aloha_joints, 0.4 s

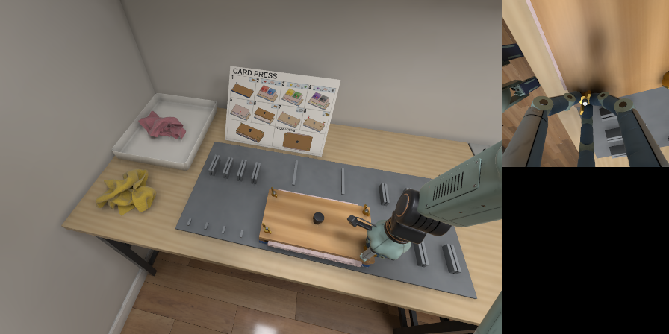R joints 8 22 135 2 15 35, 329 -52 77, 2 -1 -100, 70 -71 2, 9, tips 0 -15 146, 9 9 146, -7 7 146. Torso joints 293. Base. Camera 43 225 738, 60 14 -79, 23 -97 0
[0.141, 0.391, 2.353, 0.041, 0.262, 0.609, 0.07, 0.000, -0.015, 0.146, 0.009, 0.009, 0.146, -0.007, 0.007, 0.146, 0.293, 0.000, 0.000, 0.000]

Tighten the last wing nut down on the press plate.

[0.130, 0.395, 2.356, 0.035, 0.251, 1.383, 0.00, 0.000, 0.000, 0.138, -0.007, -0.004, 0.134, 0.011, -0.007, 0.133, 0.293, 0.000, 0.000, 0.000]
